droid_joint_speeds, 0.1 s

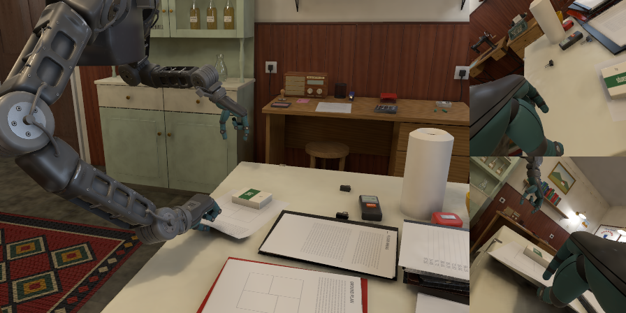R joints -26 50 -34 96 -8 33 25, 264 -171 30, 36 53 -77, 43 64 64, 6, tips 15 31 124, 16 59 126, 6 44 74, -10 41 66. L joints -26 43 -17 137 8 -62 34, 339 215 156, 0 0 -100, -98 18 0, 35, tips 15 -12 124, 15 -81 125, 6 -44 74, -10 -40 66. Torso joints 472. Base. Camera 323 -1153 539, 1 95 -32, 100 -1 -1

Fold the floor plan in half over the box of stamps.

[0.00, 0.00, 0.00, 0.00, 0.00, 0.00, 0.00, 1.00, 0.003, 0.019, 0.000, 0.000, -0.021, 0.001, 0.000, 0.000, 0.000, 0.000, 0.000, 0.000, 0.00, 0.00, 0.00, 0.00, 0.00, 0.00, 0.00, 0.64, 0.000, 0.000, 0.000, 0.000, 0.000, 0.000, 0.000, 0.000, 0.000, 0.000, 0.000, 0.000, 0.000, 0.000, 0.000, 0.00]
